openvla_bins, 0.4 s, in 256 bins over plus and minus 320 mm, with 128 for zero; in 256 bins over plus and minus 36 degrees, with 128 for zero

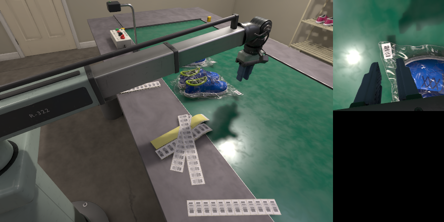R 352 -157 842, -1 74 67, -93 24 -27, 26. Camera 1339, 1 -74 -67

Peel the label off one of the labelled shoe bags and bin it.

128 145 144 128 134 134 70
